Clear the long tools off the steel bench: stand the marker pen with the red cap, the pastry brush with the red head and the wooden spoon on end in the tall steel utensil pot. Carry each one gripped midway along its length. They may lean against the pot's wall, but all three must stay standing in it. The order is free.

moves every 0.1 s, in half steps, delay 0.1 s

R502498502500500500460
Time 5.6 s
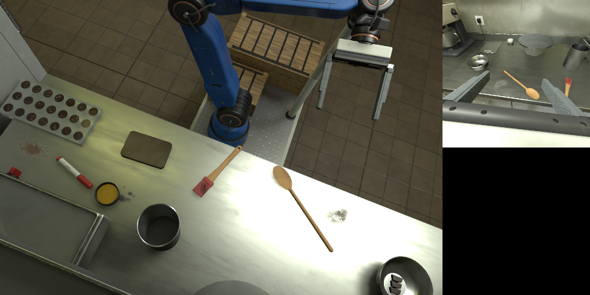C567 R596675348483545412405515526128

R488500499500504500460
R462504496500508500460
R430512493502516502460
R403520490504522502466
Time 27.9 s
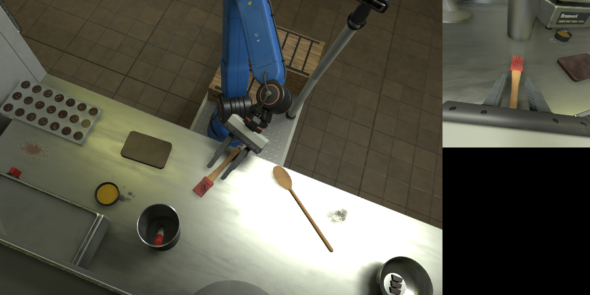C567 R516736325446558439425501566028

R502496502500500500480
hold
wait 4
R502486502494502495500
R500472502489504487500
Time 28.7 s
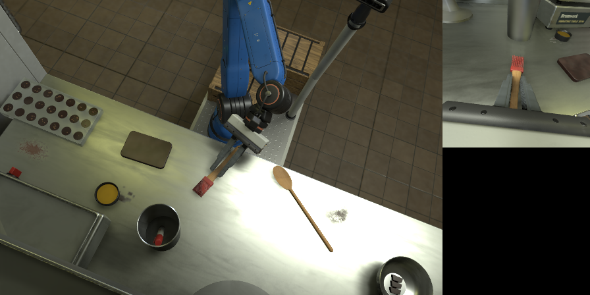C567 R516736325446558439425501566020

R494454501485508474500
R486440497480512466500
R477426493476514459500
R471418489477516455500
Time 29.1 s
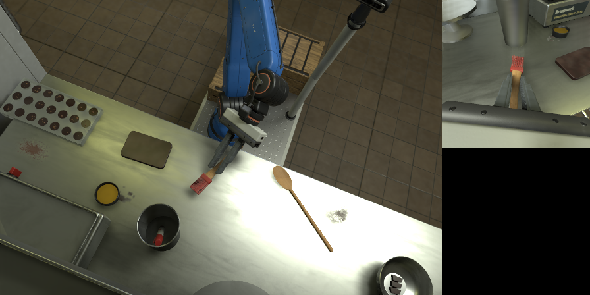C567 R514727325454560435432523570020

R465414486477518451500
R463414484479520451500
R462416482483522452500
R462420478485522450500
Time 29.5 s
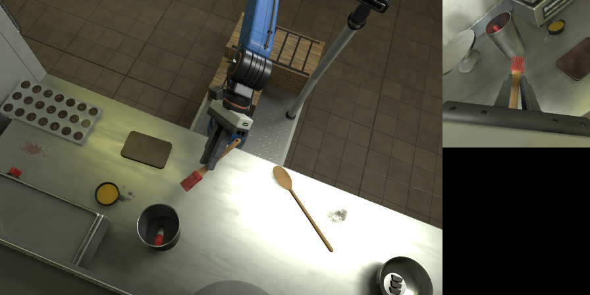C567 R506710322467564431455553571020

R460422476487522450500
R460424476489522451500
R461428474491524449500
R461432472494526447500
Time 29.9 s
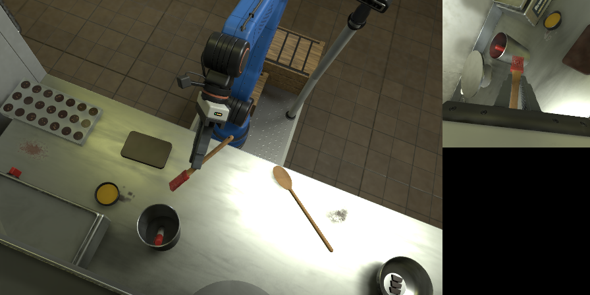C567 R499697317478568430484568571020

R461436468498526447500
R461438466501526450500
R462442464503528450500
R462448462505530450500
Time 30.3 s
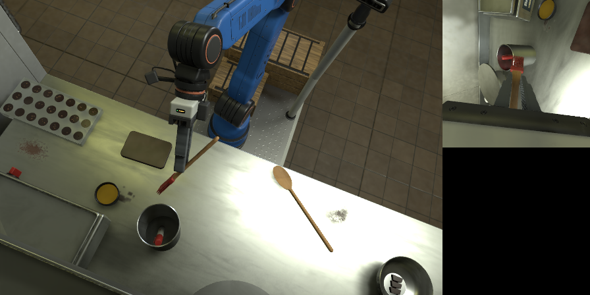C567 R490683310493573432527567569020

R464454460507532450500
R466460456511532451500
R471466453513532451500
R473474447515534453500
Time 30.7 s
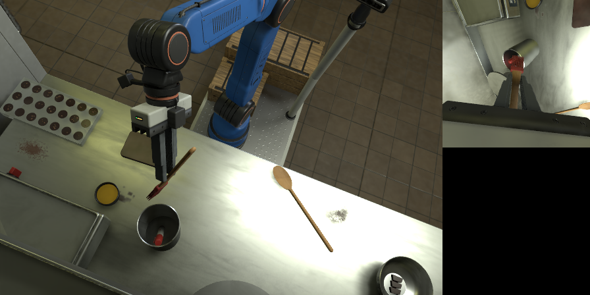C567 R482674301505578438563546563020

R480480444517536456500
R486490438519536458500
R495500435518532464500
R504508440517528472500
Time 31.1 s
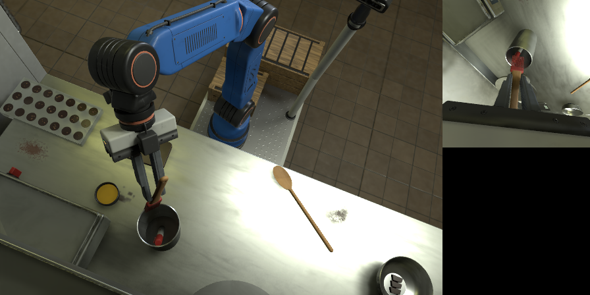C567 R478672289515583446586516548020

R511508453512520481500
R512508467507512489500
R510502483503506494500
hold
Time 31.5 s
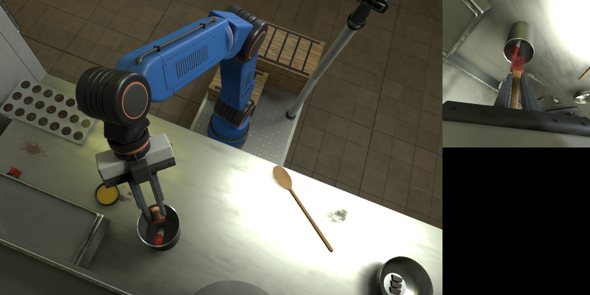C567 R479674280519585451593501537020

hold
hold
R502496502
R502506502502502500500
R502524502506504501500
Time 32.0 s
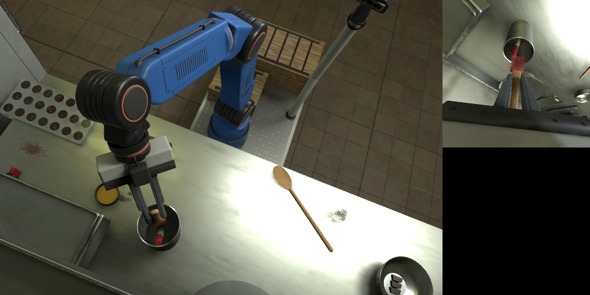C567 R479674280519585451593501537020

R500550502512506503500
R500572504519508508500
R500588504525508511500
R500590504531504511500
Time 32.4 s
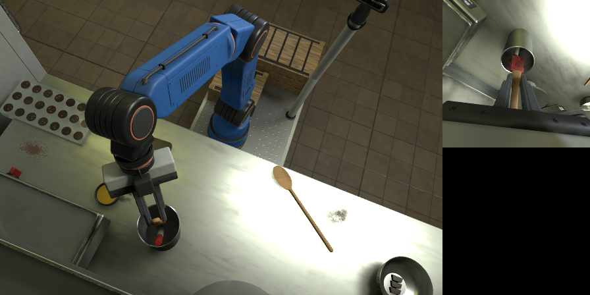C567 R479684280515589457594500533020

R500592504531500509500
R502590502531500509500
R502582504525500509500
R504568502517500506500
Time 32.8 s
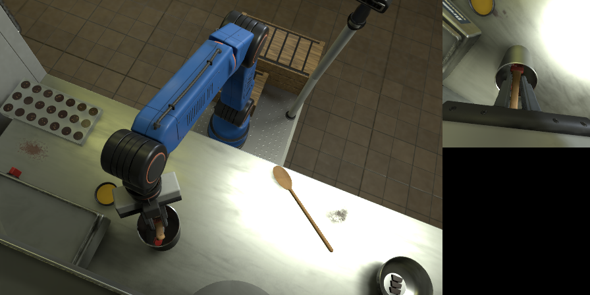C567 R478706281507597478595500531020

R502550502508500503500
R502536502
R502524502
R502514502
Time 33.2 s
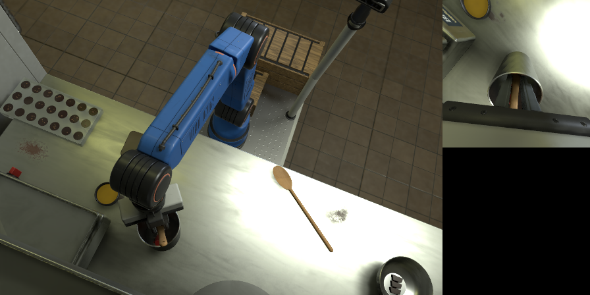C567 R478716281506599484595500532020

R502506500
hold
hold
hold
